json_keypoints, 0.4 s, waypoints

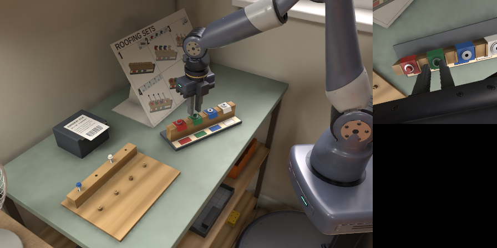R 452 -199 98, 1 -3 -100, -86 -51 0, 19. Base. Camera 554 616 672, -8 -79 -61, -100 9 1
{"arm": {"points": [450.3, -194.9, 217.6, 468.6, -188.7, 97.6, 435.4, -208.6, 97.8]}, "base": [0.0, 0.0, 0.000]}

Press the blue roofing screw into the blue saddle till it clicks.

{"arm": {"points": [498.4, -149.2, 241.0, 517.9, -141.6, 121.2, 490.8, -169.3, 121.3]}}
